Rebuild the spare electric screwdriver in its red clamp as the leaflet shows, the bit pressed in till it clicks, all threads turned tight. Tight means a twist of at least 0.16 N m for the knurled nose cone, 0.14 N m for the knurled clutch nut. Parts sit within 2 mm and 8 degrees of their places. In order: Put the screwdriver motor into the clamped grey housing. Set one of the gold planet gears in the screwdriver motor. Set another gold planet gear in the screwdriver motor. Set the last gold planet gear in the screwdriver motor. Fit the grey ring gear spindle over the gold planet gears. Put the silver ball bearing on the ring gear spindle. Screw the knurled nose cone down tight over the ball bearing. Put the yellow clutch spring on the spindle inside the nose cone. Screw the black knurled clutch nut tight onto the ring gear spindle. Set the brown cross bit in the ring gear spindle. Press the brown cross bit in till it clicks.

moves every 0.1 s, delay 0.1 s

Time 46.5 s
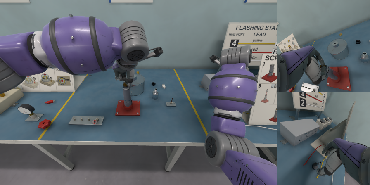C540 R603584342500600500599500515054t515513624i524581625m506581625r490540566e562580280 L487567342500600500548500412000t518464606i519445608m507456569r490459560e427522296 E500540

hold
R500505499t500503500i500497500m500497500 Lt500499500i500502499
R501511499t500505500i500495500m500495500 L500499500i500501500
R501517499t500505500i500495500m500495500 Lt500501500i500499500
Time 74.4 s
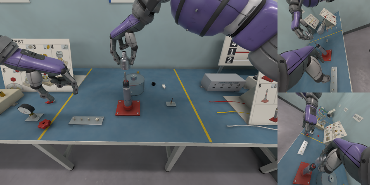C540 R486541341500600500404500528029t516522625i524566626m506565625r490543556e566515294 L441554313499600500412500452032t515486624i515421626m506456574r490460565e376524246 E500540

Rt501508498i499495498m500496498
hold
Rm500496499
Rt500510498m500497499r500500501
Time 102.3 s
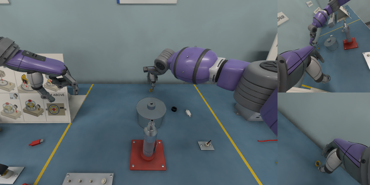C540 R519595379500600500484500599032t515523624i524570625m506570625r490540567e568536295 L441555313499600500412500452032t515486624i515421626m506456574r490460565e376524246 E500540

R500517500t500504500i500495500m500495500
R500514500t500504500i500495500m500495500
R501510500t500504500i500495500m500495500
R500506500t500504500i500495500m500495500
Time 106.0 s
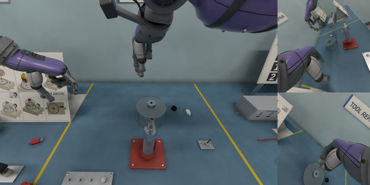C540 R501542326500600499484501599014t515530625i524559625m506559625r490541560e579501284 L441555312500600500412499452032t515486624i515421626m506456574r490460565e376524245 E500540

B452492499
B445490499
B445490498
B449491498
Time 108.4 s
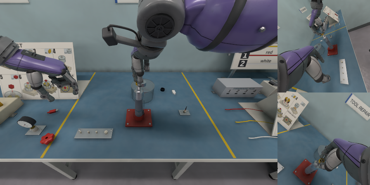C540 R499552326500600500484500599014t515530625i524559625m506559625r490541559e578507287 L441555313499600500412500452032t515486624i515421626m506456574r490460565e376524246 E500540

R500510500
R500507500t501506498i500498499m499496498r500501499
R500504500
hold
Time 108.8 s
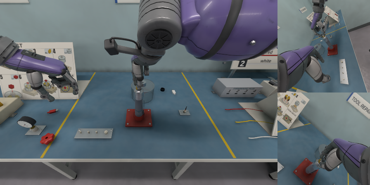C540 R499555326500600500484500599011t516533624i524559625m506559625r490542559e578508288 L441555313499600500412500452032t515486624i515421626m506456574r490460565e376524246 E500540

hold
Rt501503500i499498500m500497499
R500500500t500501500i500499500m500499500
Rt500499500i500501500m500501500
Rm500501500
R500499500t500498500i500502500m500502500
R500497500t500498500i500503500m500503500
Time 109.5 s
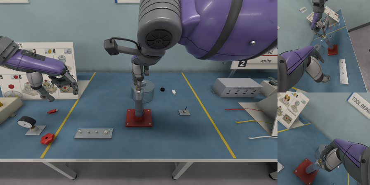C540 R499555326500600500484500599014t516531624i524560625m506561625r490542559e578508288 L441555313499600500412500452032t515486624i515421626m506456574r490460565e376524246 E500540

R500492500t500494500i500507500m500507500r500500501e501492497
R501487500t500489500i500512500m500512500r500499504
R503481504t500487500i500514500m500514500r500499505
R507480510t500491500r500499505
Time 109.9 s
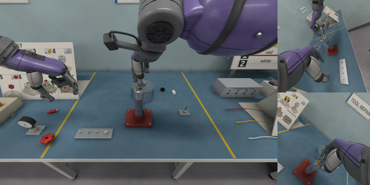C540 R500552326500600500484500599028t516525624i524568625m506568625r490542560e578506287 L441555313499600500412500452032t515486624i515421626m506456574r490460565e376524246 E500540

R515491522r500499503
R523505533m501501500r500499502
R527515539
R527519539e512516499
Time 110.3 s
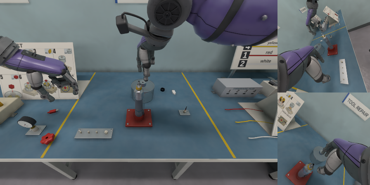C540 R507549337500600500484500599047t515516624i524578625m506578625r490540565e583509286 L441555313499600500412500452032t515486624i515421626m506456574r490460565e376524246 E500540

R526521537e508514500
R525523536e506515501
R525525536
R525526536i499500500
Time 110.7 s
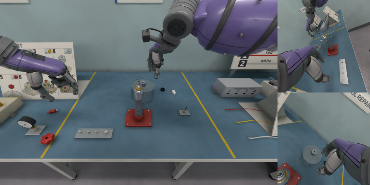C540 R519559353500600499484501599047t515516624i524578625m507578625r490540566e585516287 L441555313499600500412500452032t515486624i515421626m506456574r490460565e376524246 E500540

R524527535
R523529534
R522531532
R520532530e493516505
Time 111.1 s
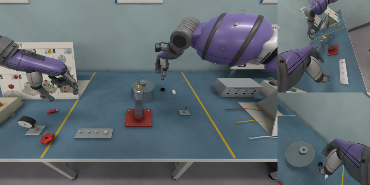C540 R528569366500600499484501599047t515516624i523578625m507578625r490540566e584522288 L441555313499600500412500452032t515486624i515421626m506456574r490460565e376524246 E500540

R517532525
R514531520
R508527513
R505524508
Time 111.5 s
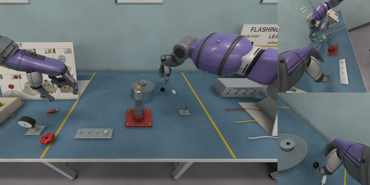C540 R536583377500600499484501599047t515516624i523578625m507578625r490540566e581530291 L441555313499600500412500452032t515486624i515421626m506456574r490460565e376524246 E500540

R502518503
R501512501
R500505500
R499502500500499500500
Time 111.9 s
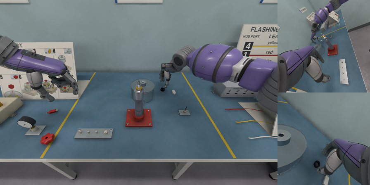C540 R537591380500600500484500599047t515516624i523578625m507578625r490540566e579534291 L441555313499600500412500452032t515486624i515421626m506456574r490460565e376524246 E500540

hold
R500500500500500500500
hold
hold
R500504499t500502500i500498500m500497500
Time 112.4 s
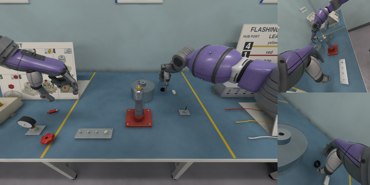C540 R537592380500600500484500599047t515516624i523578625m507578625r490540566e579535291 L441555313499600500412500452032t515486624i515421626m506456574r490460565e376524246 E500540

R501509499t500505500i500495500m500495500
R501514500m500495500
R500516500t499504500i500496500m500495500
R500517500t499503500i500496500m500495500e498505500
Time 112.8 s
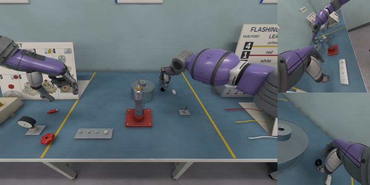C540 R537597379500600500484500599037t515520624i523573625m507572625r490540566e579537291 L441555313499600500412500452032t515486624i515421626m506456574r490460565e376524246 E500540

R500514500t500503500i500496500m500495500
R500509500t500503500i500496500m500495500
R500506500t500504500i500496500m500495500
Ri500496500m500495500
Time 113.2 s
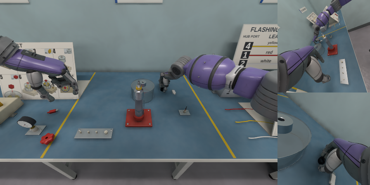C540 R538602379500600500484500599027t515524624i523567625m507565626r490540566e579539291 L441555313499600500412500452032t515486624i515421626m506456574r490460565e376524246 E500540

Rt500504500i500496500m500494500
Rt500504500i500496500m500494500
Rt500504500i500495500m500494500
Rt500499500i500495500m500500499
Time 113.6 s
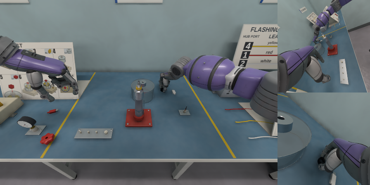C540 R538602379500600500484500599021t515526624i523564625m507560626r490540566e579539291 L441555313499600500412500452032t515486624i515421626m506456574r490460565e376524246 E500540

Rt500505499i500499499m499497498
R500500500t501510498i500499499m499496498r500501498
R500495500r500500497
R499488499500499500500i499497499r500500497
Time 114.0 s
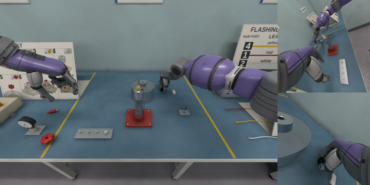C540 R538601379500600500484500599019t515527624i524563625m506560626r490541564e579539291 L441555313499600500412500452032t515486624i515421626m506456574r490460565e376524246 E500540

R497479496500496500500t500507498m500495498r500500497
R494471492500492500500r500500497
R490465485500488500500r500500497
R486462479500486500500e515481492
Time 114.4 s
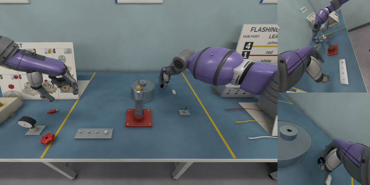C540 R535589376500600500473500596019t515527624i523563625m506559626r490540560e583534290 L441555313499600500412500452032t515486624i515421626m506456574r490460565e376524246 E500540

R483461474500485500500t500508498r500501498e515480491
R480462472499484500500t500509498i500496499r500501498e511483493
R478463470499484500500t500510498m500495498e509483493
R478465469499484500500t500511498i499495499r500501498
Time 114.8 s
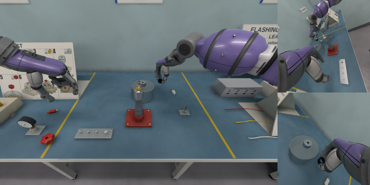C540 R527573364501600500451500587019t515527624i524563625m506559626r490541558e588526287 L441555313499600500412500452032t515486624i515421626m506456574r490460565e376524246 E500540

R478465468500484501500m500494498
R478469467499484500500r500501499
R477468467499484500500
R475468466499484500500
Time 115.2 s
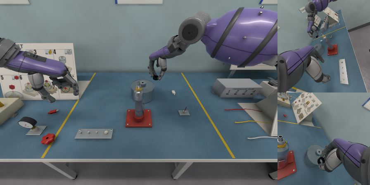C540 R517559350500600500432500573019t515527625i523563625m506559626r490543556e590521285 L440556313499600500412499452032t515486624i515421626m506456574r490460565e376525246 E500540

R475470465500484500500e498485498
R476472465500485500500
R477475467499485500500
R479480471499485501500
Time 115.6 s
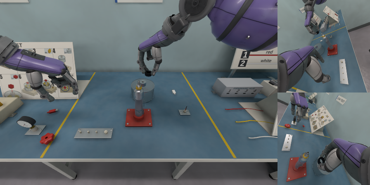C540 R506546335501600501417500555019t515527625i523563625m506559626r490543556e588514284 L441554313500600500412500452032t515486624i515421626m506456574r490460565e376524246 E500540

R483490476499488501500
R486496480499491500500
R492503488
R497508495
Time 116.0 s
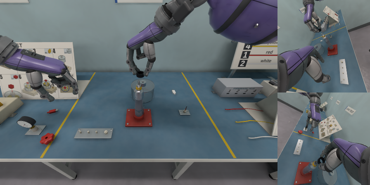C540 R500543326500600500410500543019t515527625i523563625m506559626r490543556e586514285 L441554313499600500412500452032t515486624i515421626m506456574r490460565e376524246 E500540

hold
R500502501
hold
hold
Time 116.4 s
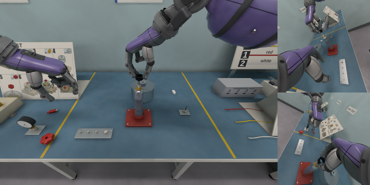C540 R500545326500600500410500544019t515527625i523563625m506559626r490543556e587515285 L441554313499600500412500452032t515486624i515421626m506456574r490460565e376524246 E500540

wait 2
R500501500
R500503501
R499505502
R499506502e500500500
R500506501e500500500
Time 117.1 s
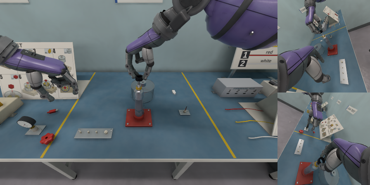C540 R499547327500600500410500544019t515527625i523563625m506559626r490543556e586515286 L441554313499600500412500452032t515486624i515421626m506456574r490460565e376524246 E500540

R500505500e501502500
R500506500e503503499
R500506500
R500506500
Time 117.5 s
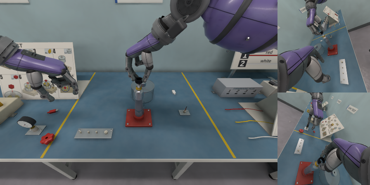C540 R499549327500600500410500544019t515527625i523563625m506559626r490543556e587516286 L441555313499600500412500452032t515486624i515421626m506456574r490460565e376524246 E500540

R500505500
R500505500
R500505500
R500504500
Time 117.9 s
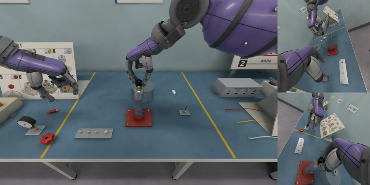C540 R499552327500600500410500544019t515527625i523563625m506559626r490543556e587518286 L441555313499600500412500452032t515486624i515421626m506456574r490460565e376524246 E500540

R500503500
hold
hold
R501501500500509500500t499512496i500494498
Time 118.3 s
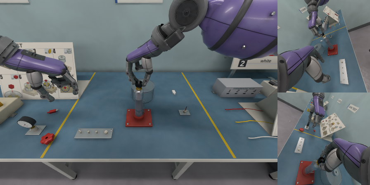C540 R499552327500600500410500544019t515528625i523563625m506560626r490543556e587518286 L441555313499600500412500452032t515486624i515421626m506456574r490460565e376524246 E500540

R501501500500520500500t499513496
R501501500500530500500t500513496i499494498m500493497
R501501500500537500500t502513497e494480498
R501500499500540500500t503512497
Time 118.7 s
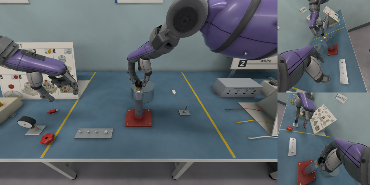C540 R500553327500600500429500571017t512529624i524562625m507560626r490543556e588515285 L441555313499600500412500452032t515486624i515421626m506456574r490460565e376524246 E500540

R501500499500539500500
R500500500500525500500
R500500500
R500500500500501500500t504510498m499494498
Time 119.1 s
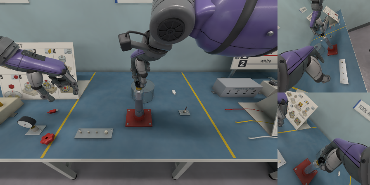C540 R500553327500600500467500594018t513529624i524562625m507560626r490543556e583508286 L441555313499600500412500452032t515486624i515421626m506456574r490460565e376524246 E500540

Rt504508498i499495499m499495498
R499500501t502506499i499496499m500496499
R497500504t500503500i500499500m500499500
R494500506t499501500i500501500m501501500
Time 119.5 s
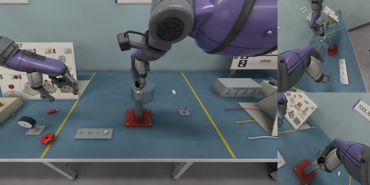C540 R500553327500600500467500594019t514526625i523562625m506558626r490543556e582508286 L441555313499600500412500452032t515486624i515421626m506456574r490460565e376524246 E500540

R486500505t500501499i500503500m500503500
R480500500t501503499i500503500m500504500e483495506
R486500485t503505499i500503500m500504500e492493501
R500500474t502504499i500503500m500504500e505493495
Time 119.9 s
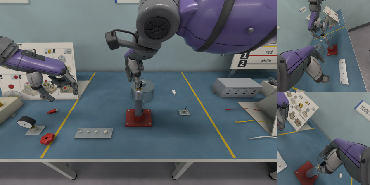C540 R494552327500600500467500594026t512522624i524565625m507562626r490543556e577507288 L441555313499600500412499452032t515486624i515421626m506456574r490460565e376524246 E500540

R515500485t501501500i500503500m500506500r500499503
R524500503t502501500m500505499r500499505
R532501511t501501500r500499505
R531502510m498492497
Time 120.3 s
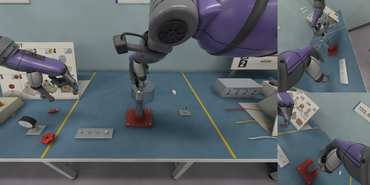C540 R502552324500600500466499594034t514525624i525574626m507573626r490541561e585507284 L441555313500600500412500452032t515486624i515421626m506456574r490460565e376524246 E500540

R514502517i498493499m499494498
R492500523i499491499m500499500
R480500514i500498500r500499501
R479501498t501500500r500499503e483494507
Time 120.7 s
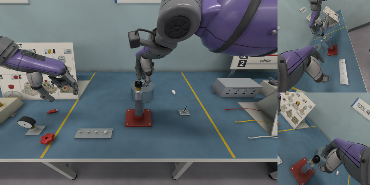C540 R502553330500600500467501594028t513525624i524567625m507568625r490541562e583509286 L441555313499600500412500452032t515486624i515421626m506456574r490460565e376524246 E500540

R478500492i500501500
R477499492t507503501i500501500
R485499482t509508500
R499500473t506509499
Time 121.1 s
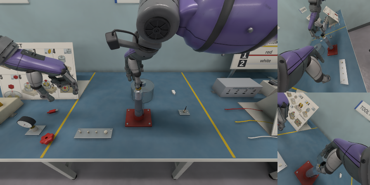C540 R494553325500600500466500594030t515524625i524568625m507569625r490540565e577506288 L441555313499600500412500452032t515486624i515421626m506456574r490460565e376524246 E500540

R515500485t501502500r500500501
R524500504t499499500e522502490
R531501511t498499500m498496499
R530501509m498490498
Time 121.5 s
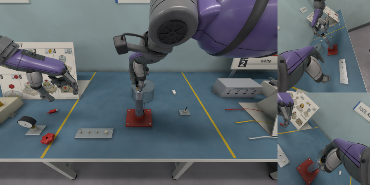C540 R500552323500600501466499594033t516526624i525571626m508575627r490540565e583507285 L441555313500600500412500452032t515486624i515421626m506456574r490460565e376524246 E500540

R514501516i498493499m499493499
R493501524i498491499m500499500
R480501515i499497499
R479501497i500501500m500502500
